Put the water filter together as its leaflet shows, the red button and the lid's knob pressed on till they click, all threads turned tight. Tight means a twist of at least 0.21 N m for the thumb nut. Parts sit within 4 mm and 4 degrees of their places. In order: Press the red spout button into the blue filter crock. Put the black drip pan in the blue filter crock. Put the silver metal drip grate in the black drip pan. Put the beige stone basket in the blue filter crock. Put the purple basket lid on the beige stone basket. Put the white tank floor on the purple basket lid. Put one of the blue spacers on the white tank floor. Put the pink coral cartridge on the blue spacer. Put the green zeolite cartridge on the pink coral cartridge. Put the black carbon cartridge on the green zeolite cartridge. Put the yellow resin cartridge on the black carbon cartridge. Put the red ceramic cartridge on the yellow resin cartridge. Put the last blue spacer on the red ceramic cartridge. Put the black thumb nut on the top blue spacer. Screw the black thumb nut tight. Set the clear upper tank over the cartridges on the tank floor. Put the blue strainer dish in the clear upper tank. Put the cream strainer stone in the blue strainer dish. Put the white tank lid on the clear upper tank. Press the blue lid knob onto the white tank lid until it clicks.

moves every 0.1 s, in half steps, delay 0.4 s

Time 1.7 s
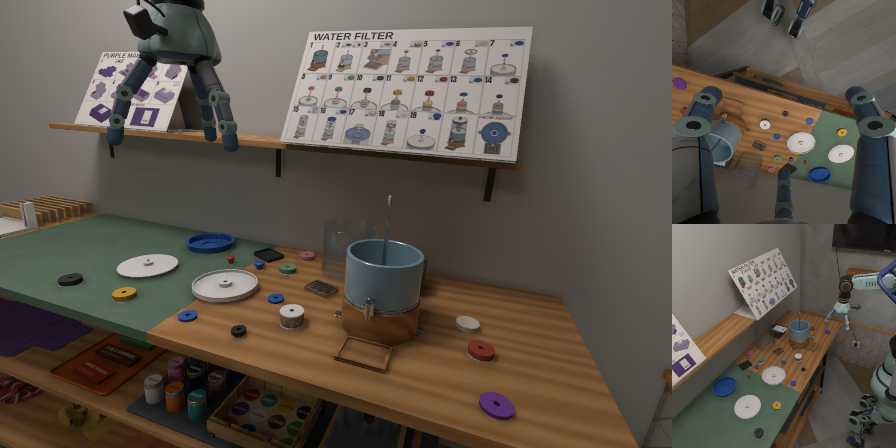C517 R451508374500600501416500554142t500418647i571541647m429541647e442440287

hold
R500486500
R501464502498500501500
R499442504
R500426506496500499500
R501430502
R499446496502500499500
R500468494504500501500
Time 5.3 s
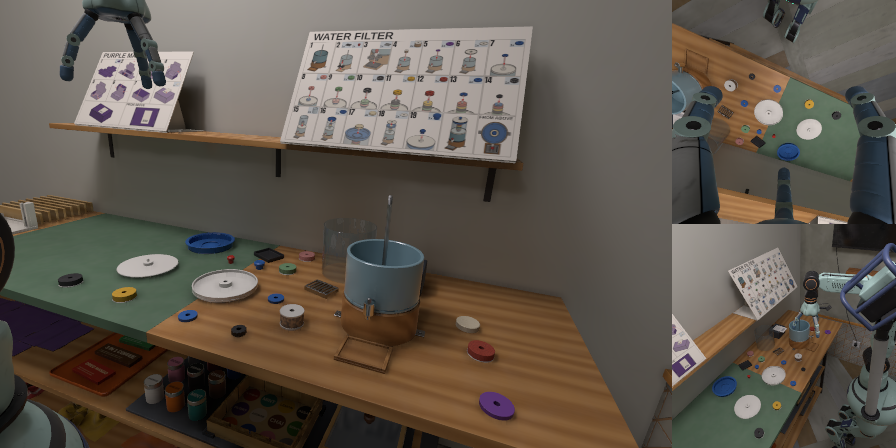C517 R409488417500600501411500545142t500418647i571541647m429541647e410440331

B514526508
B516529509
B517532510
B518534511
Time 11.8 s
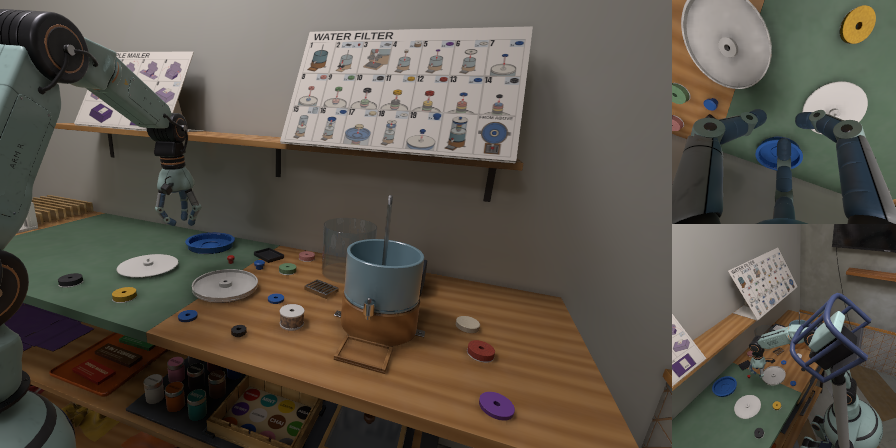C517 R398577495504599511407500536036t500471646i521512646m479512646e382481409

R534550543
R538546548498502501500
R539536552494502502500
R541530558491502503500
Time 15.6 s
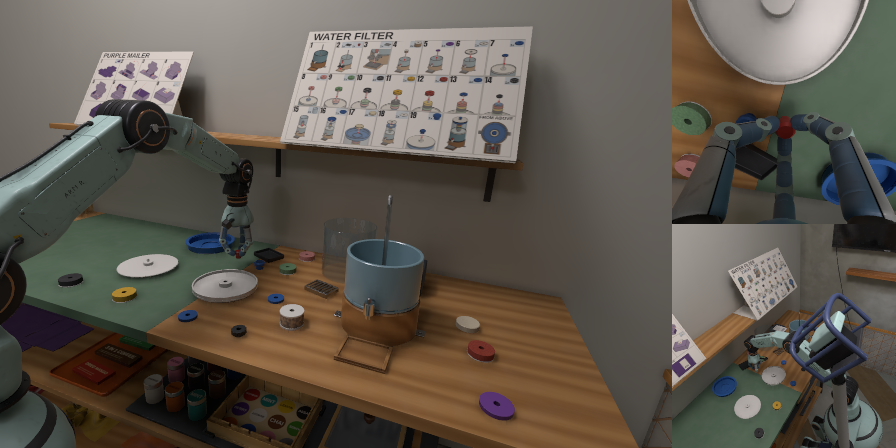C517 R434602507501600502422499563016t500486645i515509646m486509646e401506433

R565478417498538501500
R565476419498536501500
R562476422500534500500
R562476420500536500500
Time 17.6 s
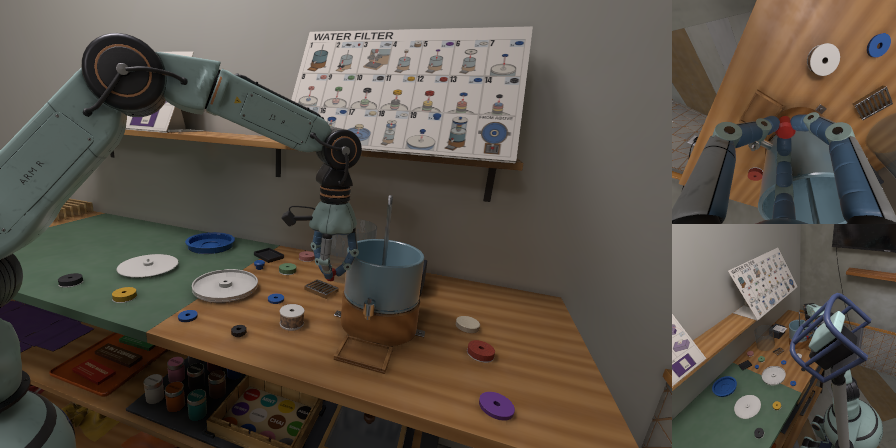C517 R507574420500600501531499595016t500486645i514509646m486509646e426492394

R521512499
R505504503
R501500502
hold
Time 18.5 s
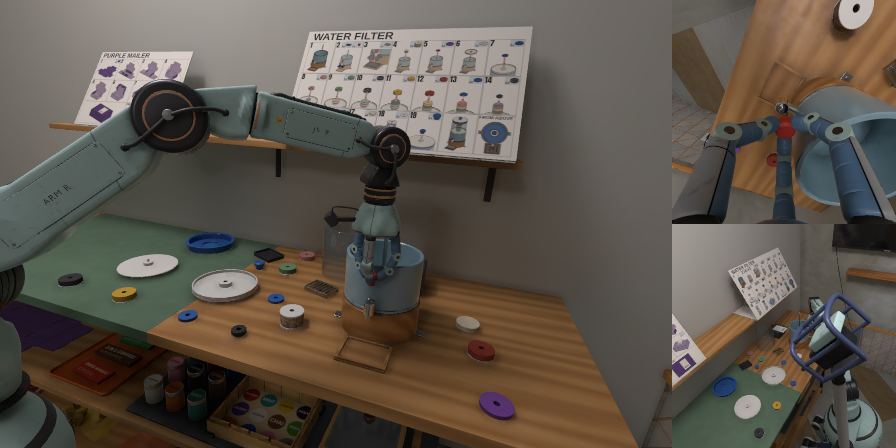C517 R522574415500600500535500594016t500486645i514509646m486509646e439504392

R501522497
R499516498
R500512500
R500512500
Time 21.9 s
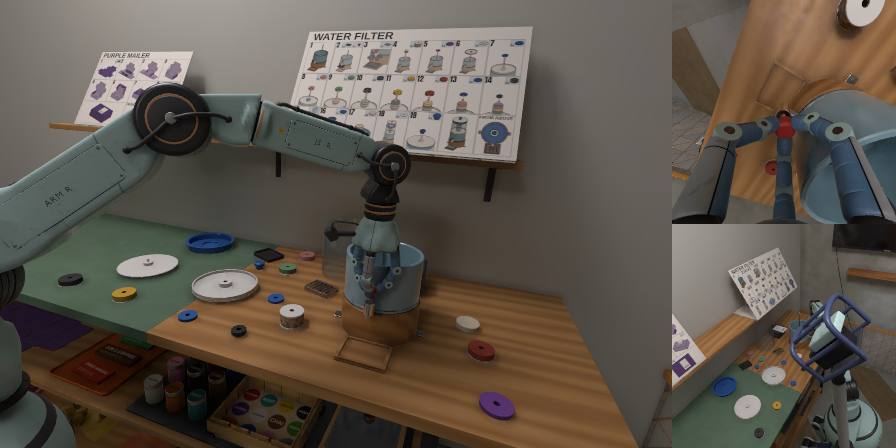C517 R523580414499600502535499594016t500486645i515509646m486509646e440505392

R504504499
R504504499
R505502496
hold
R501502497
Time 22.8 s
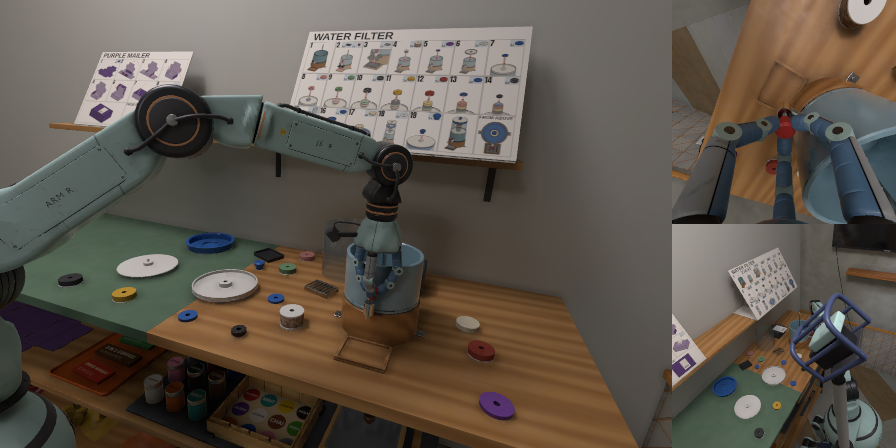C517 R523580414499600502535499594016t500486645i515509646m486509646e441506392

R500506500
hold
hold
R497504499
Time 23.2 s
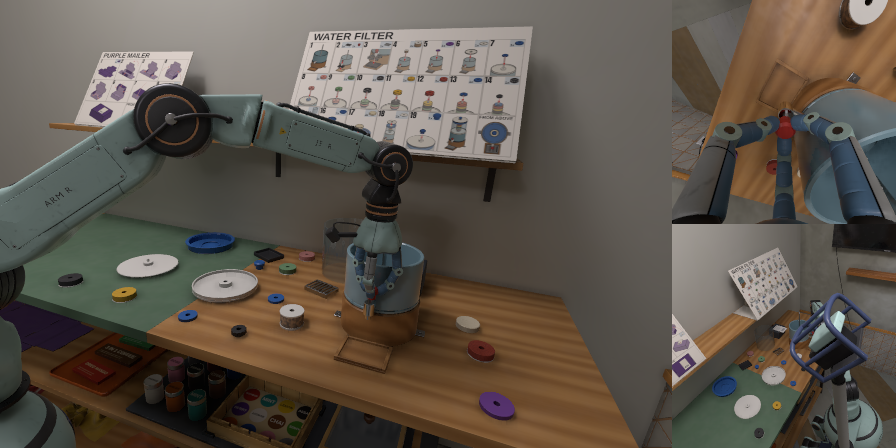C517 R523581413499600502535499594016t500486645i514509646m486509646e440506392

hold
R497502499
R497500499
R497502499
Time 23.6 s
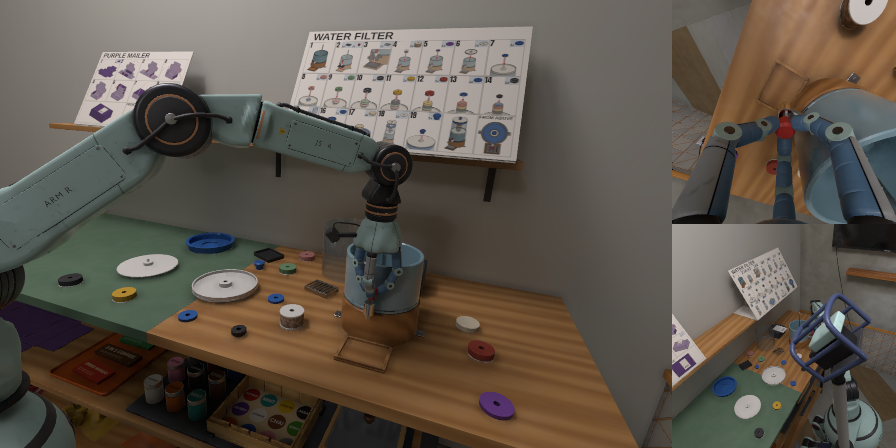C517 R523580413499600502535499594016t500486645i514509646m486509646e440505392

R496500499
hold
R498502501
R499504503
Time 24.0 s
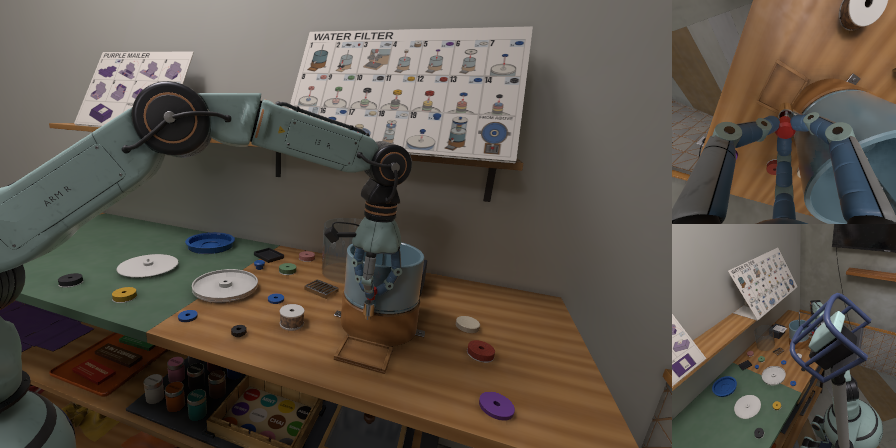C517 R523580413499600502535499594016t500486645i514509646m486509646e440505392

R499506503
R500508500
R503506501
R501504504
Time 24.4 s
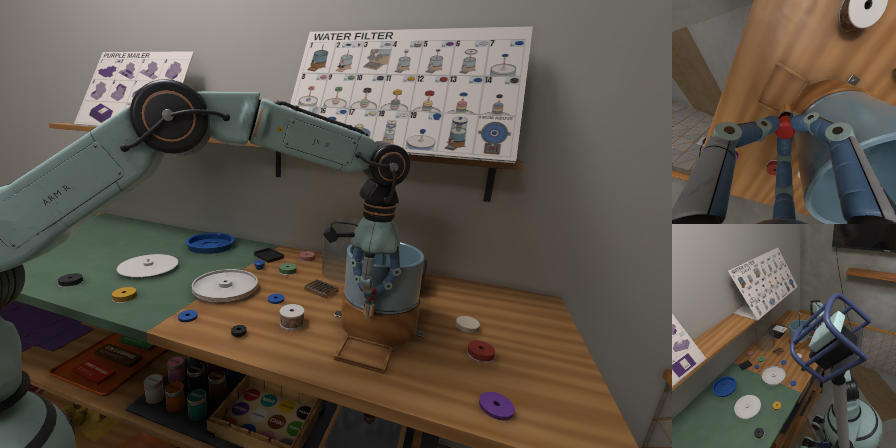C517 R522580413499600502535499594016t500486645i514509646m486508646e439504392

R499502504
R499504503
R499502503
R499498503
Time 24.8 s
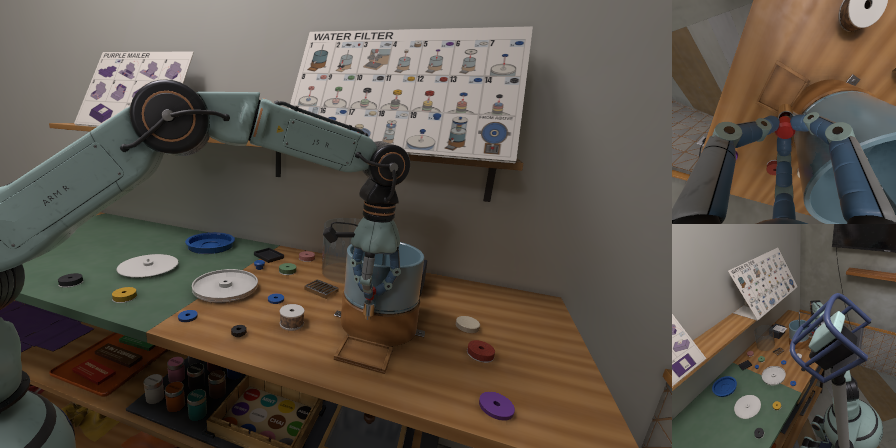C517 R522581413499600502535499594016t500485645i514509646m486508646e440505392

R499500503
R501504502
R501506502
R500508500
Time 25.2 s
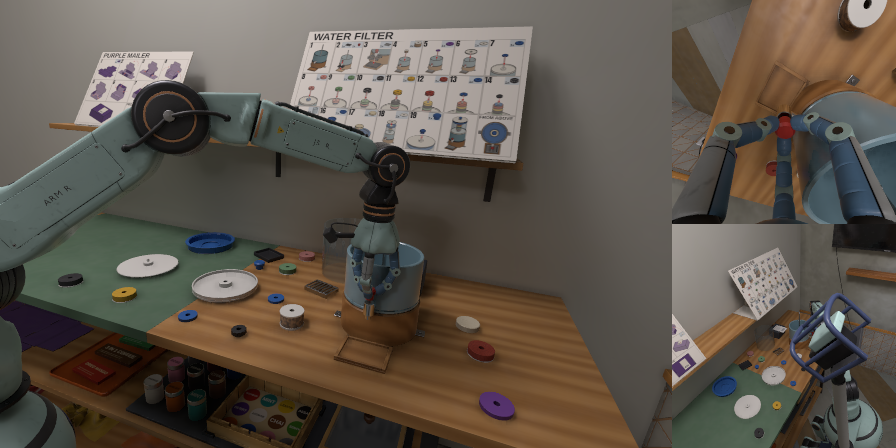C517 R522581414499600502535499594016t500485646i514509646m486508646e439505392

R498508501499500498500
R500506500
R500506500
R500508500
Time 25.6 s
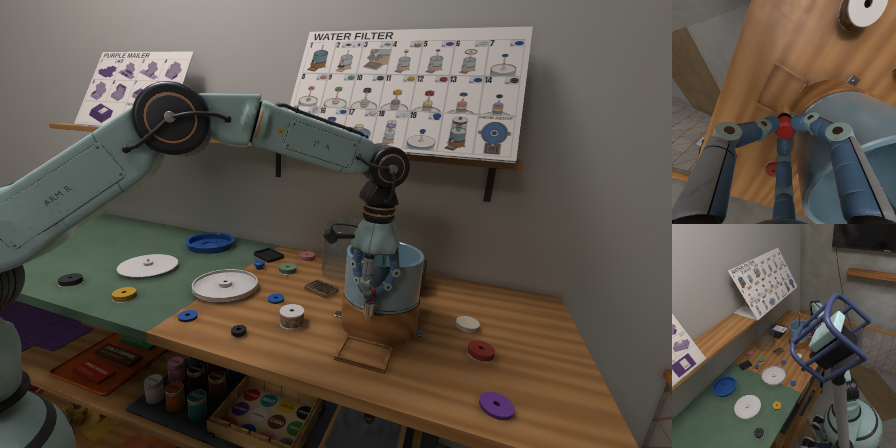C517 R522582414499600502535499594016t500485646i514509646m486508646e440505392

R500508500
R500510500
hold
hold
R500508500499500498500
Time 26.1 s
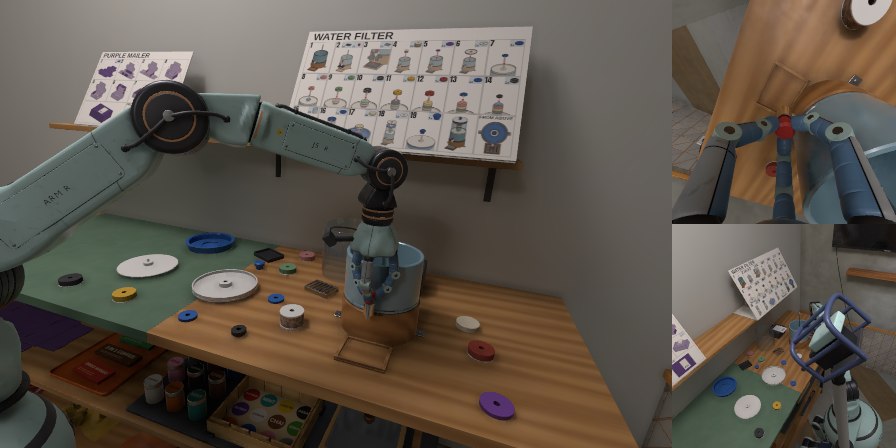C517 R522583414500600501535499594016t500485646i514509646m486508646e439505392

hold
R500508500498500501500
R500500500500500500500
hold
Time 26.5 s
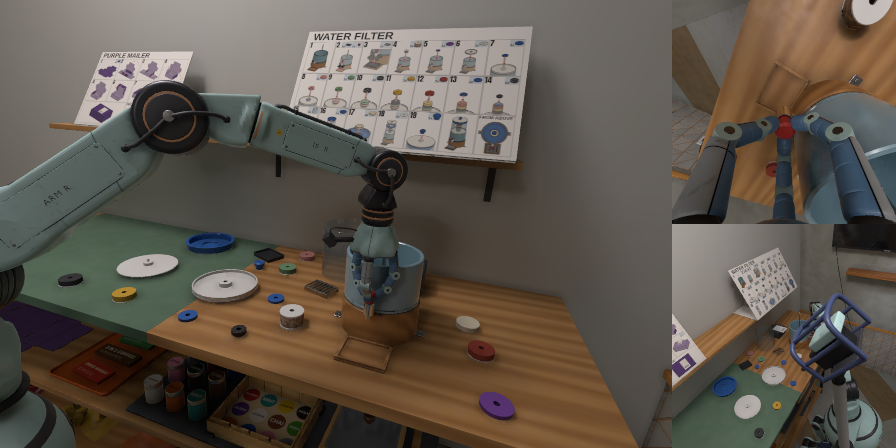C517 R522583414501600501535499594016t500486645i514509646m486508646e439504392

hold
hold
hold
R500498500
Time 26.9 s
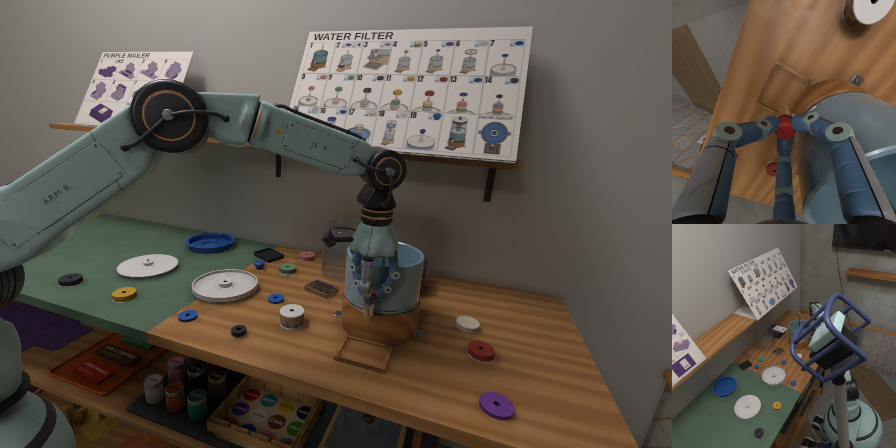C517 R522583414501600501535499594016t500485646i514509646m486508646e439504392

R500494500
hold
hold
R500496500
hold
hold
R500500500
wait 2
Ri462477463m539478462
Rt500519490i474484481m527485481
Rt500503499i495497498m505497498
Rt500498500i501501500m499501500
Rt500497500i503502500m497502500
Rt500492500i506504500m494504500
Rt500490500i508505500m492504500
Ri506503500m494503500
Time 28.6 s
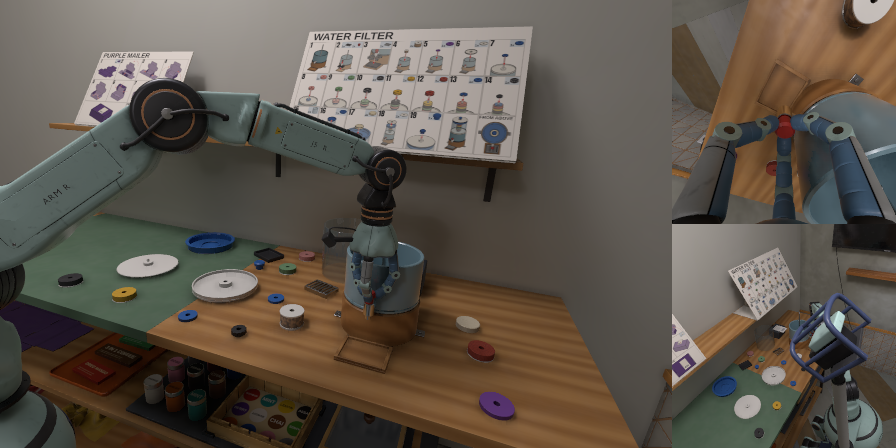C517 R522583414501600501535499594019t500484646i515509646m485509646e439504392

Ri503501500
Rt500499500
hold
R500494500
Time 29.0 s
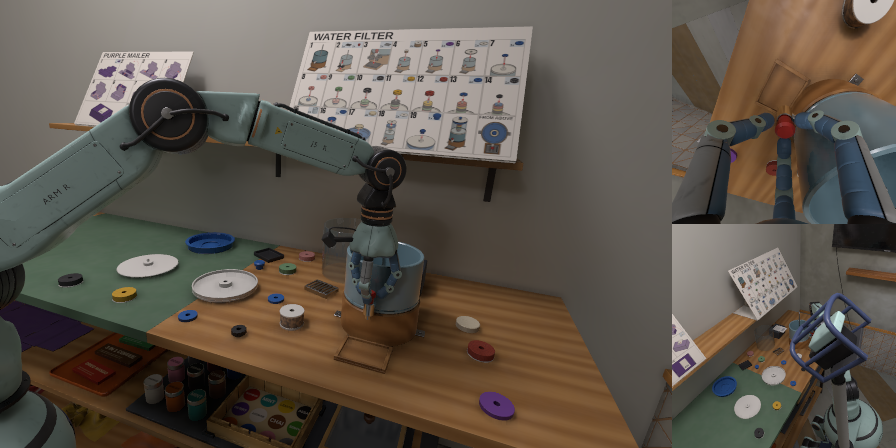C517 R522583414501600501535499594035t500475646i522513646m478513646e439504392

R500482500
R500474500
R500474500
R500482500
R502490499
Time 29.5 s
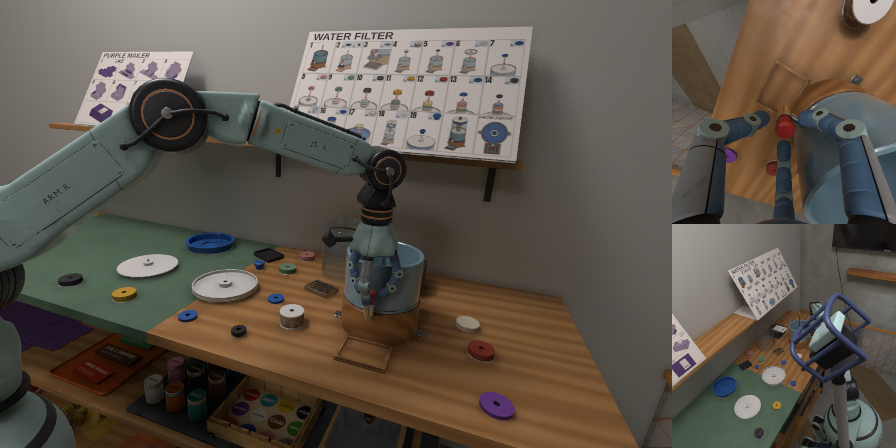C517 R522582414501600501535499594039t500473646i524514646m476514646e438504392

hold
R500500500
hold
Rt500515500i515509500m485509500
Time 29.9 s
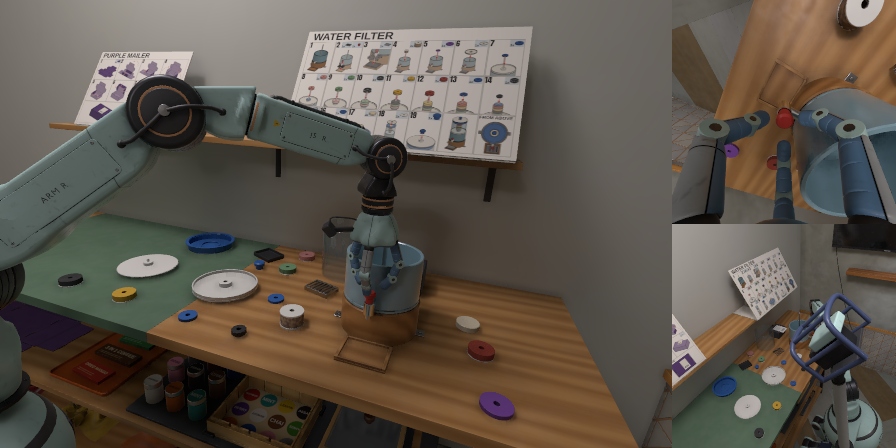C517 R522577414501600501535498594039t500473646i524514646m476514646e438503392

Rt500522495i522513503m478513503
Rt500530484i522513502m478513502
Rt500532474i522513499m478513499
Rt500527475i516509498m484509498
Rt500520479
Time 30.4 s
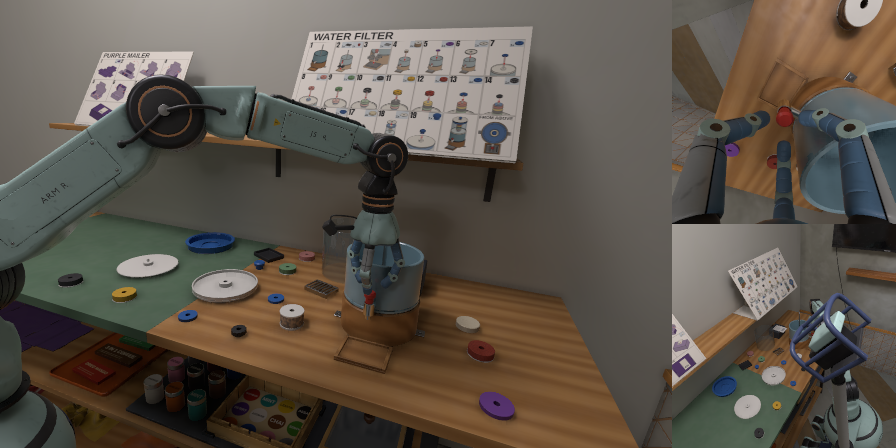C517 R522577414501600501535499594044t500480647i530517647m470517647e438503392

Rt500514484
Rt500507485
Rt500503491
Rt500500495
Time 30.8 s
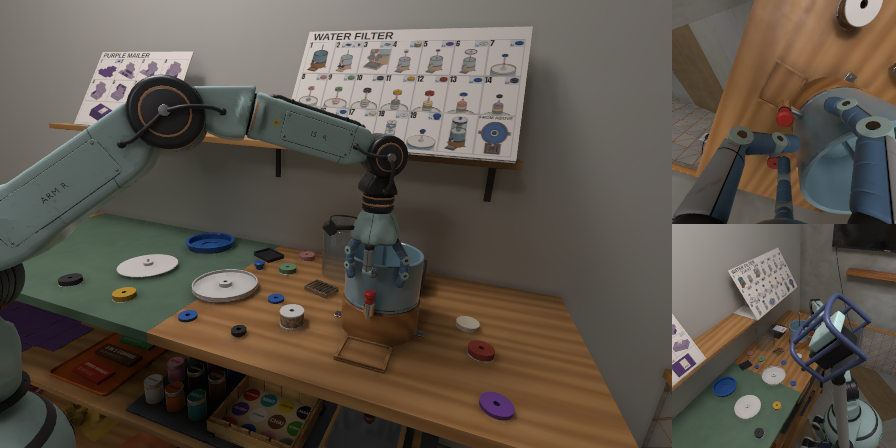C517 R522577414501600501535499594081t500518619i555532647m445532647e438503392

Rt500499496
hold
hold
R485484499502510499500
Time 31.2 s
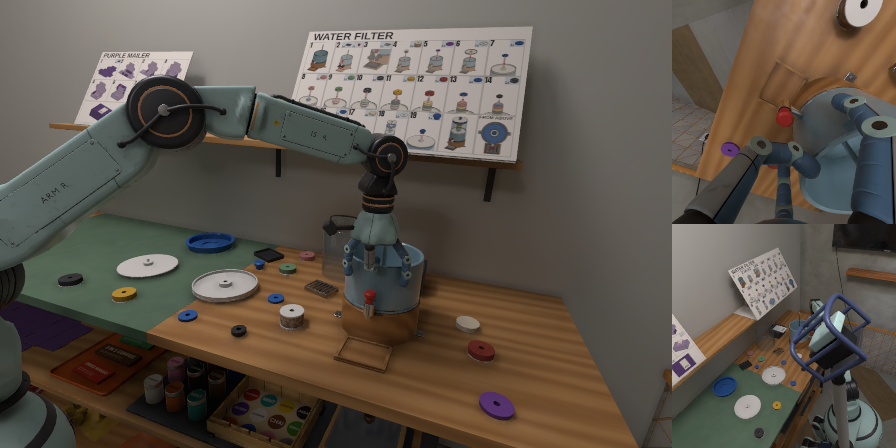C517 R522577414501600501535499594092t500528603i558533647m442533647e438503392

R466470501506524498500
R439478508509540495500t500500501
R415496518513552494500
R408510535513546495500
R414518550513532495500t500501502
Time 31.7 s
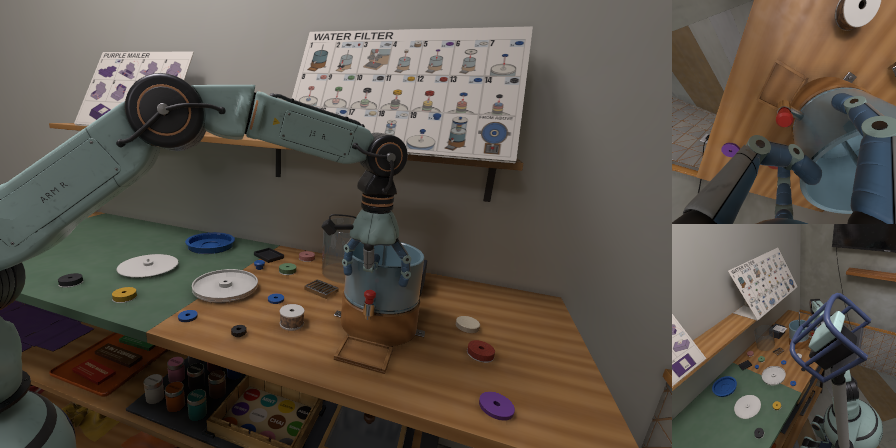C517 R520575414502600502540497592092t500527599i558533647m442533647e434499391

R426522563509516495500
R432524574509508495500
R441524581507502496500t500499498
R446522584507498496500t500499497
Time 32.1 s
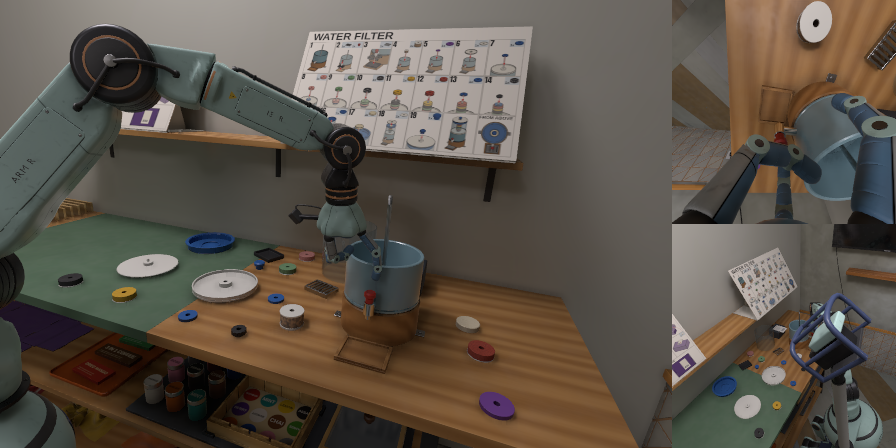C517 R503575420508599510567487573092t500528600i558533647m442533647e416485392

R451524586505498496500
R454524588505498496500
R457524591504498494500
R459524590504498494500
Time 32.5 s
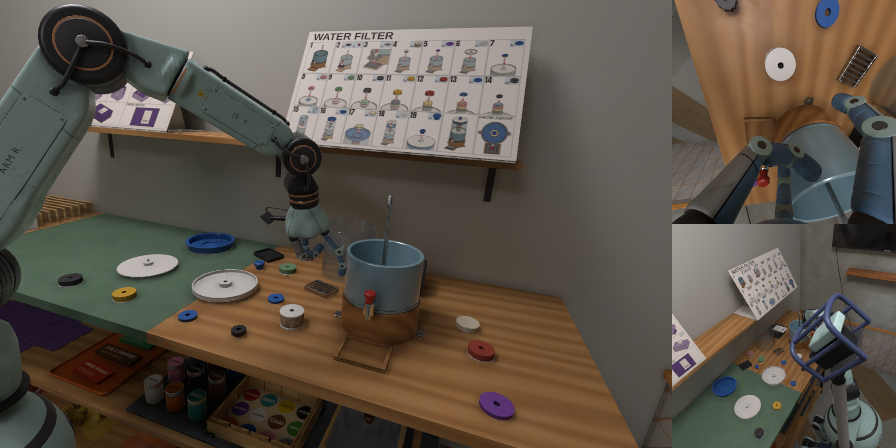C517 R489580437513598515570480568092t500528601i558533647m442533647e408482395

R459526592505498496500
R461524591505498496500t500500501
R462524593505500496500
R463524591505500496500t500501502
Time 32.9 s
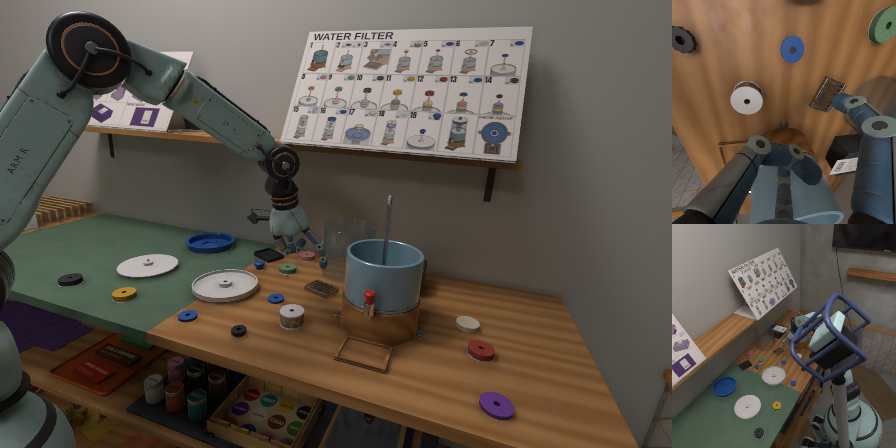C517 R479585457517597518568475568092t500527599i558533647m442533647e405484402

R459526592
R459524592504500499500t500501502
R459524592505500496500t500500501
R461524589t500499498
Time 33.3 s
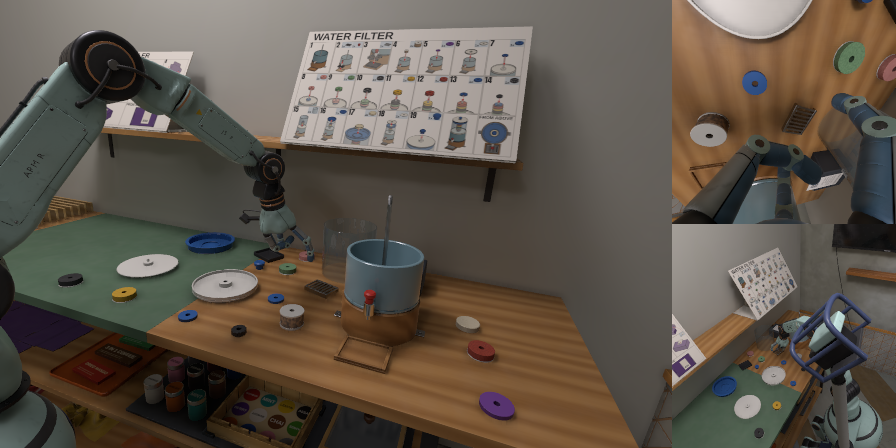C517 R470591477520596521567471568092t500528600i558533647m442533647e405489411

R459524590503500497500t500499497
R458524593
R457524591503498497500
R454528589
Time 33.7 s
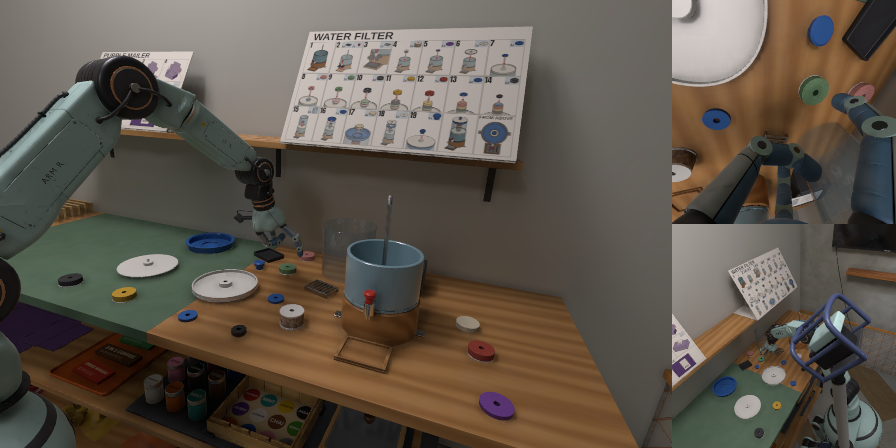C517 R461596497522595523567468567092t500528602i558533647m442533647e404497421

R457532586
R460538581504500499500
R470540561t500500501
R482534536501498497500
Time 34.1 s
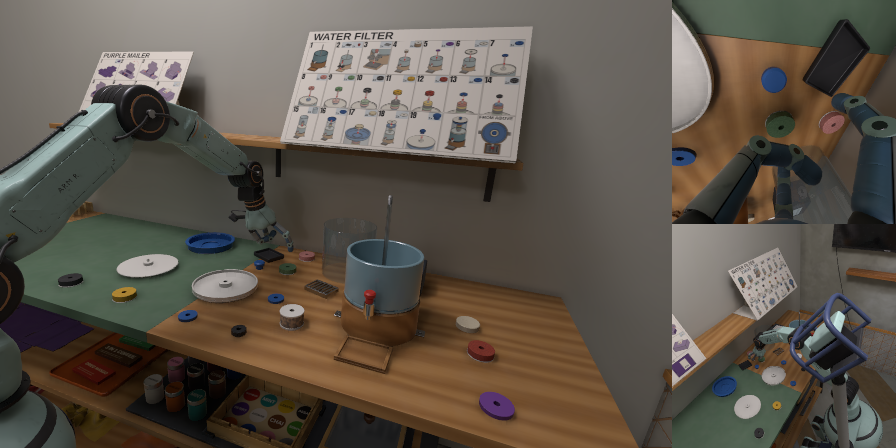C517 R452601518524594524566466567092t500528599i558533647m442533647e402508433

R491522516t500500502
Rt500501502
R500500500
hold
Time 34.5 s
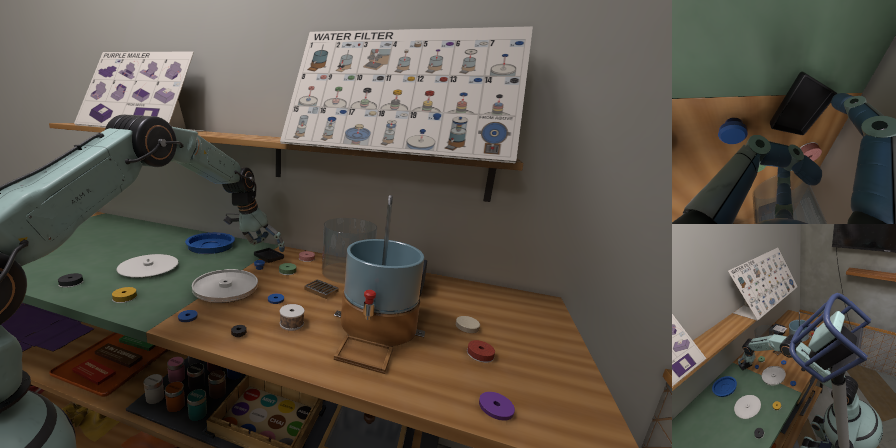C517 R444609533524594525566465567092t500528600i558533647m442533647e400521442

Rt500499498
hold
Rt500499498
hold
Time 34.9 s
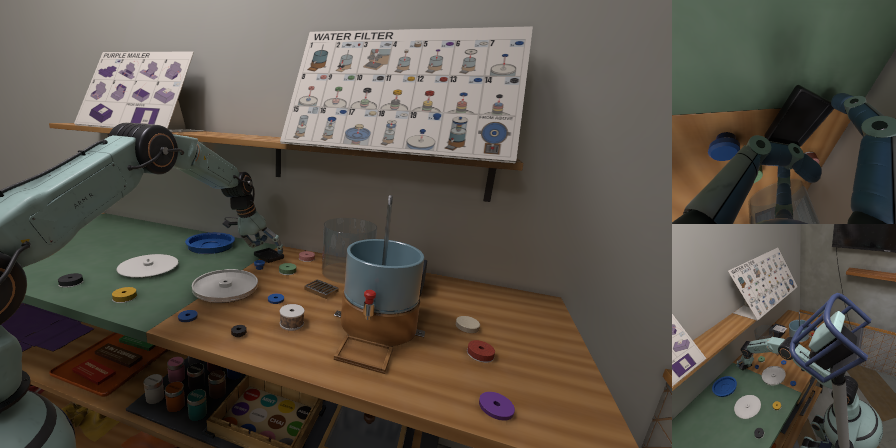C517 R444611534525594525565465567092t500528602i558533647m442533647e400521443

R500502500
R497512503
R494524506502500499500
R496526506t500500501
R499524503
R500512500
R500504500t500501502
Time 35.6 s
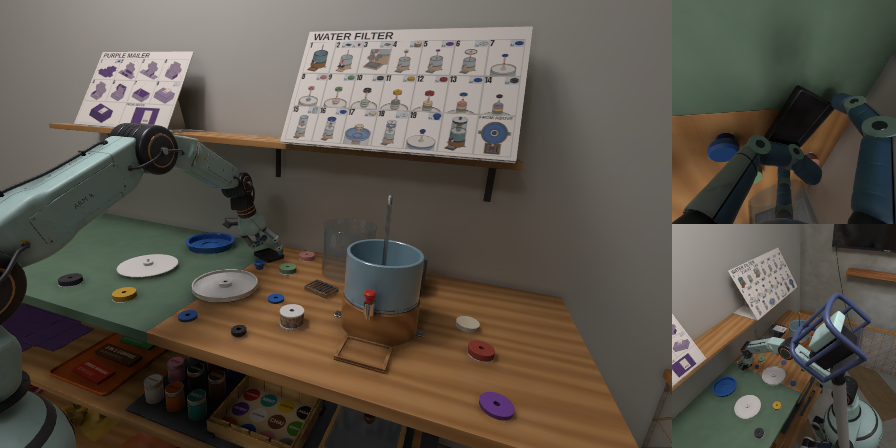C517 R443613535525593526565464567092t500527599i558533647m442533647e400523443

hold
hold
Rt500499498i491495500m510495500
Rt500499497
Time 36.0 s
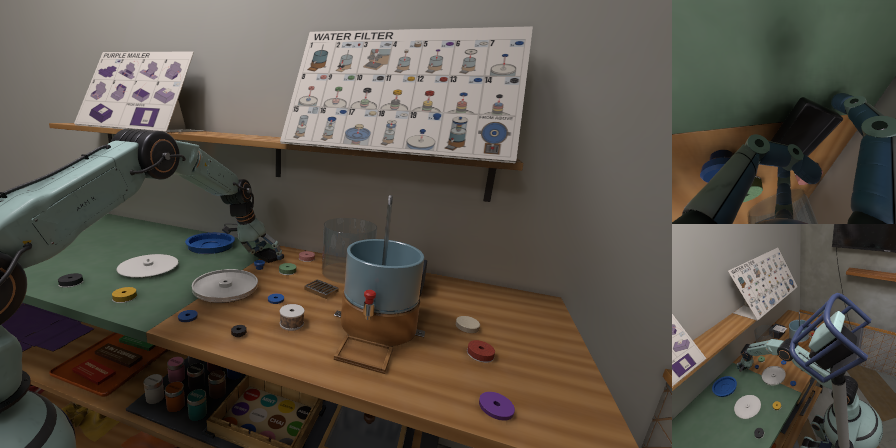C517 R443617535525593526565464567092t500528600i558533647m442533647e400524444

hold
Ri495498500m504497500
Ri493497499m506497499
Ri490496499m508496499
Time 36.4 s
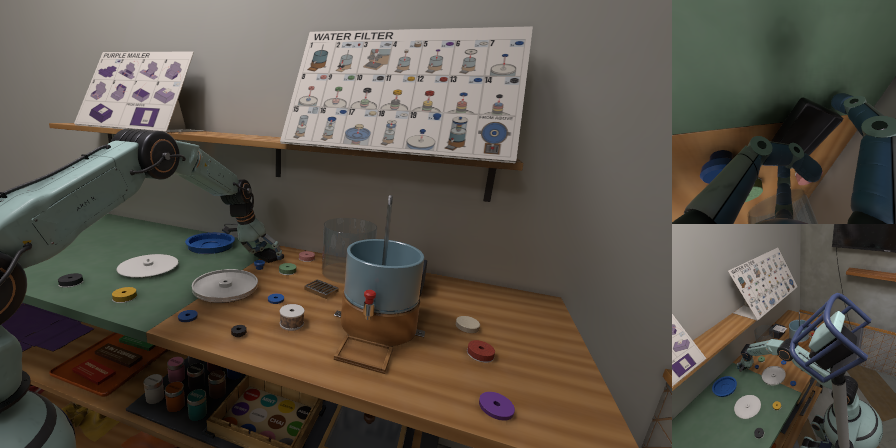C517 R443617535525593526565464567085t500528601i554531647m446531647e400524444

Ri488496499m511496499
Rt500500501i486497499m513497499
Ri485499500m515499499
Rt500501502i484500501m518501500
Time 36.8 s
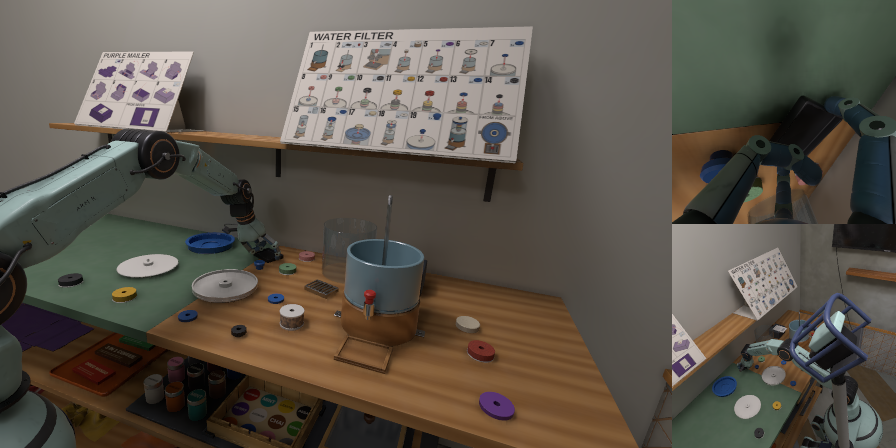C517 R443617535525593526565464567080t500527599i551528646m449528646e400524444

hold
hold
R503476490
R509454478500498500500
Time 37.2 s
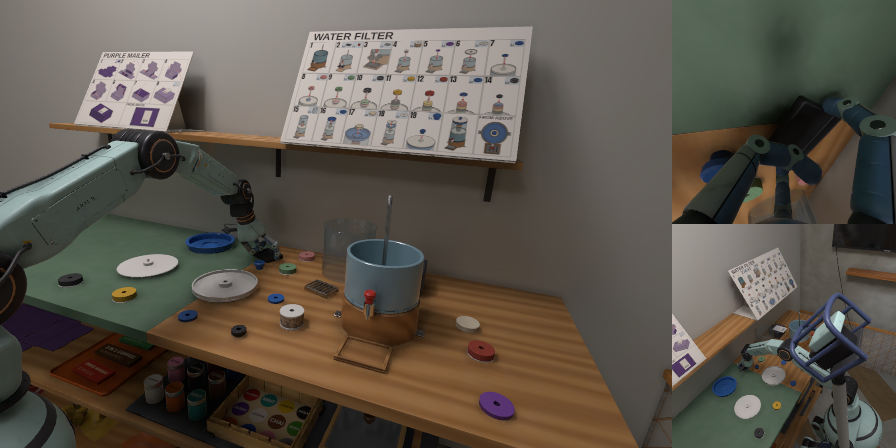C517 R443617535525593526565464567079t500528600i550528646m450527646e400524444

R521446451499496503500
R533452423499492503500
R540458406498492501500
R539466404498492501500
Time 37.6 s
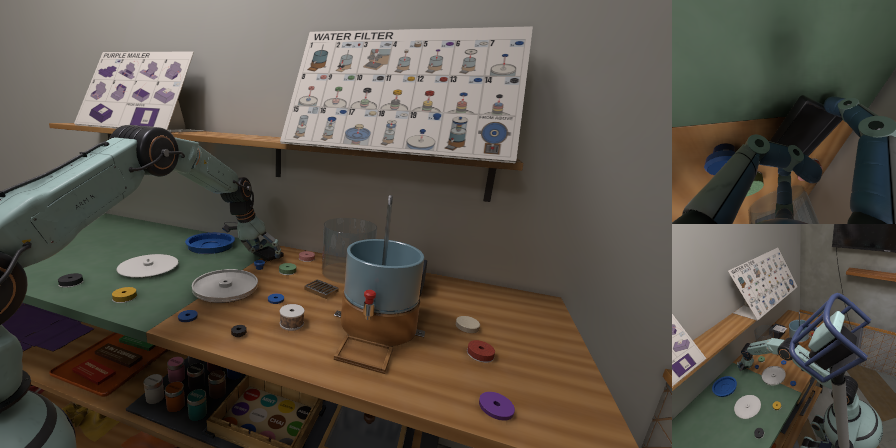C517 R444612533525593527564464567081t500529601i551529647m450530646e400520442

R540474400499492503500
R541480397499492503500
R541484397499492503500
R538488400501492502500
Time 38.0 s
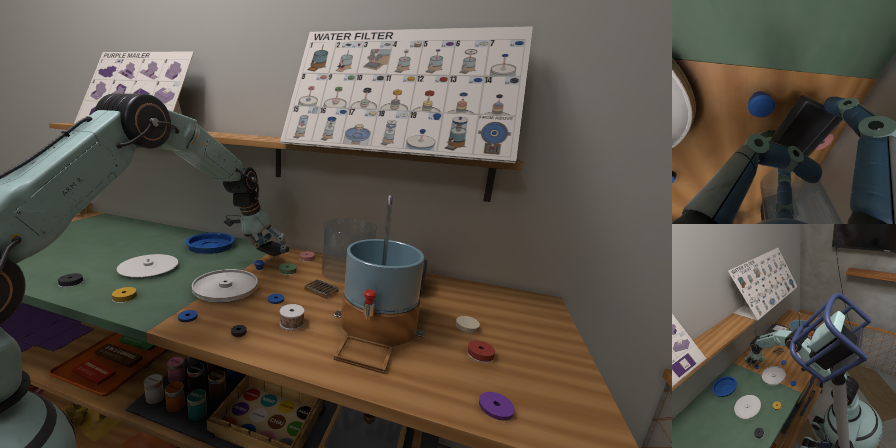C517 R452603514523593528560464571081t500528601i551529647m450530646e403503429

R538492400501492502500
R539496396500494500500
R537500397500494500500
R535502399501494502500
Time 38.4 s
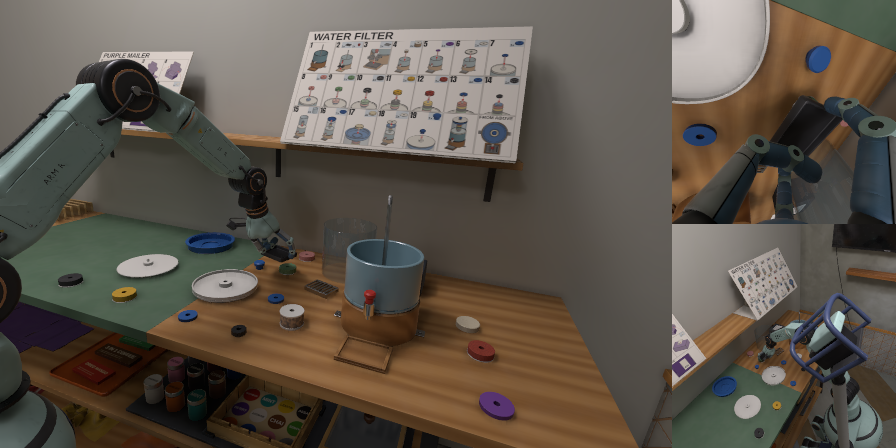C517 R460599492519593530556465575081t500529601i551529647m450530646e404492416

R539504396501494502500
R537506399502494499500
R536510395502494499500
R535510399500494500500
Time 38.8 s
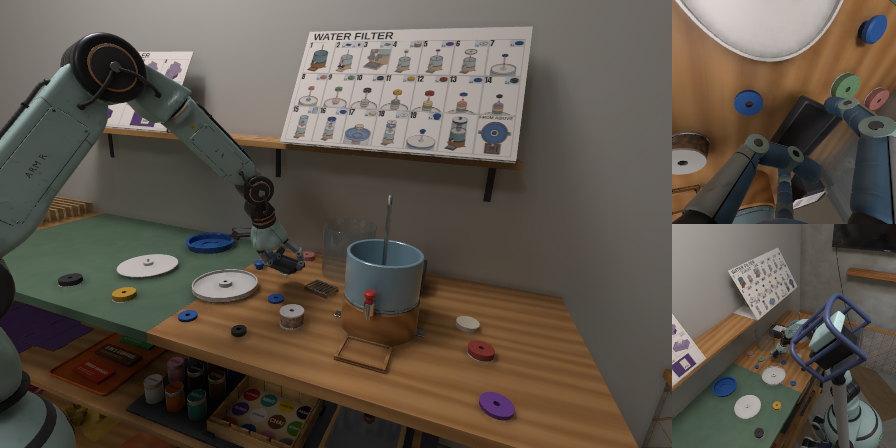C517 R469599469517593532553464577081t500528601i551529647m450530646e406486406

R539510398500494500500
R540510400500494500500
R544512400500494500500
R550512405498494501500
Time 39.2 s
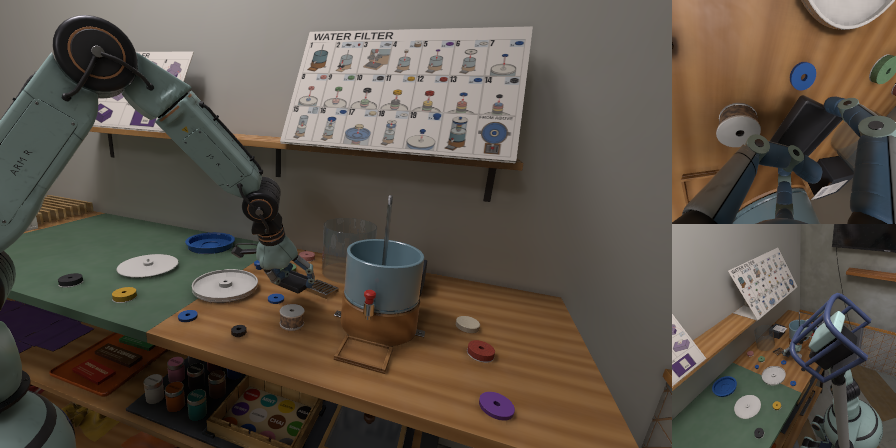C517 R477601446516593534549463579081t500529601i551529647m450530646e409484398

R560510408497494499500
R565510412497492497500
R572510421497490497500
R580512431497488497500
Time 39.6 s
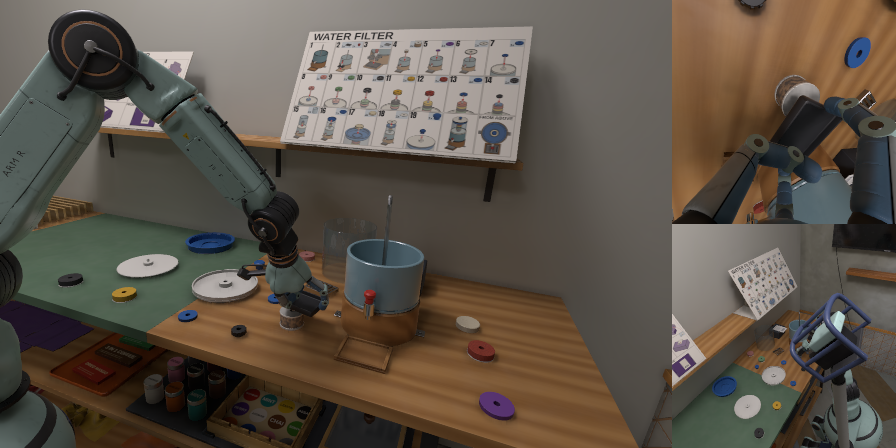C517 R487603424514593535546462581081t500528601i551529647m450530646e416485391

R587514445497488497500
R586516462497490497500
R571518491497492499500
R546518516499496498500
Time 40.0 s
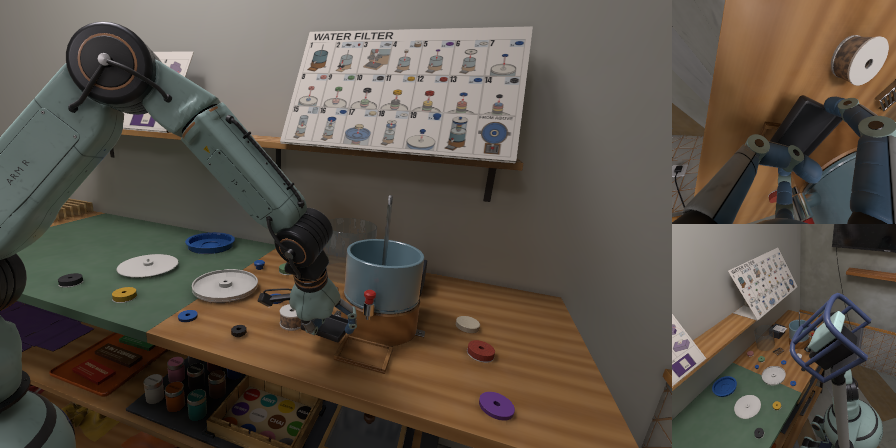C517 R503605406513593534538463585081t500529601i551529647m450530646e429491384

R523510518
R506502506499500498500
hold
hold
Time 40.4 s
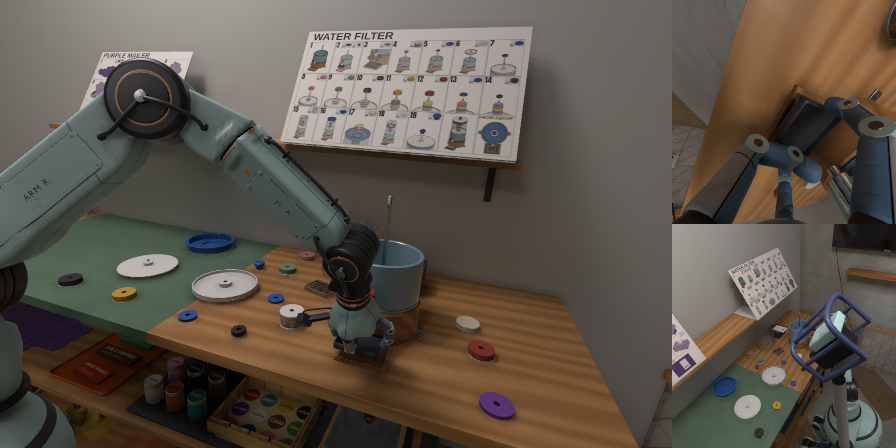C517 R518609403511593534533464588081t500528601i551529647m450530646e440501382

hold
R503512508505498490500
R503526509508498480500
R502526506506500485500
R501518502
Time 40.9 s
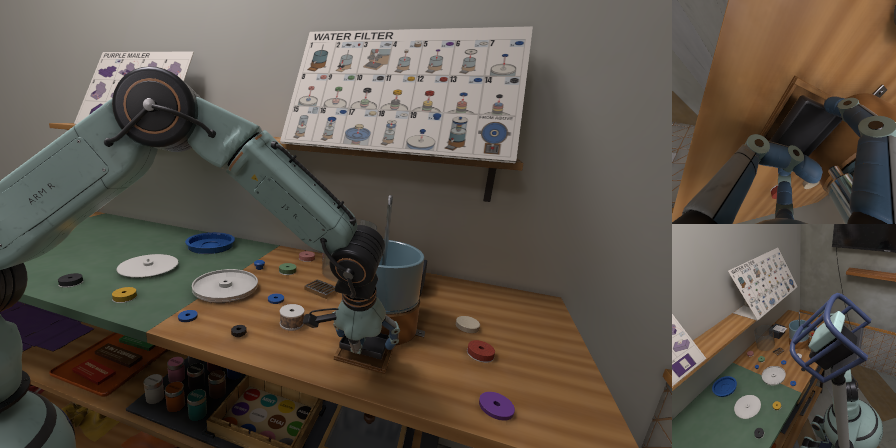C517 R519609403512593533532465588081t500529601i551529647m450530646e440502382

R500510500
R497504499
R495502497
R492500496
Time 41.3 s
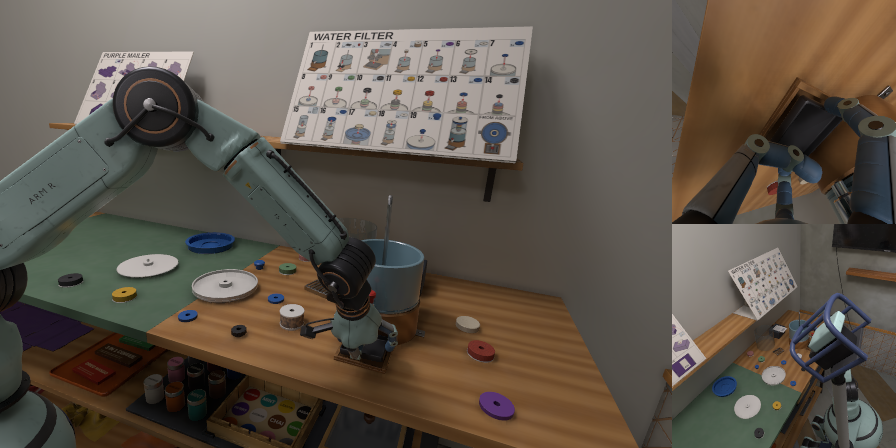C517 R520614405520591537528458586081t500528601i551529647m450530646e440502383

R496500499497500503500
R500500500494500508500
R503500501492498513500
R503500501492500513500
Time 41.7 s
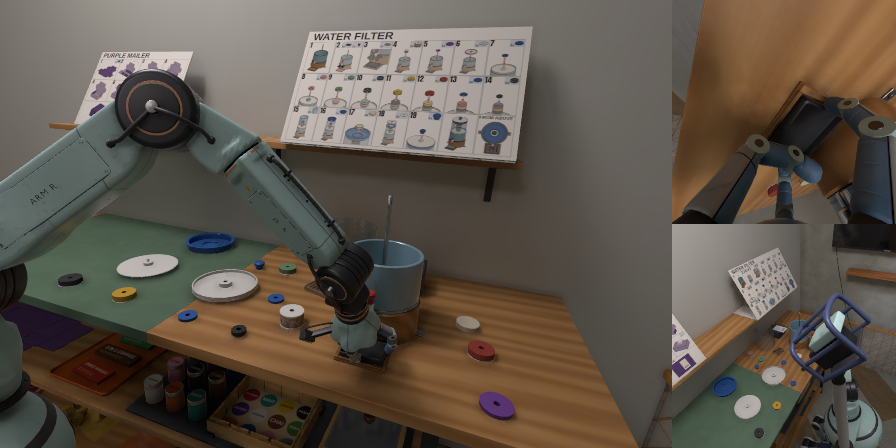C517 R519615405520591537528458586081t500529601i551529647m450530646e440502383

hold
hold
hold
R502500499498500501500t500500501i510506500m490506500
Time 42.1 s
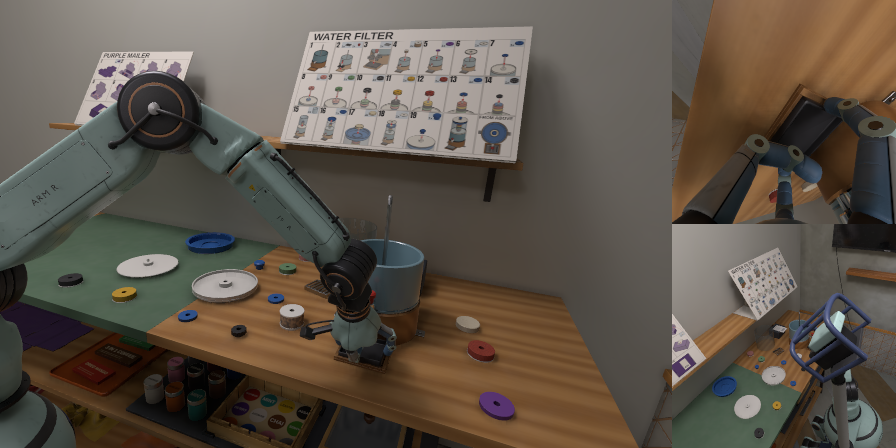C517 R519615405514593533530464588081t500528601i551529647m450530646e442504384

Ri513507499m488507499
Ri515508498m485508498
R498500501i506503499m494502499
Ri498499500m501498500
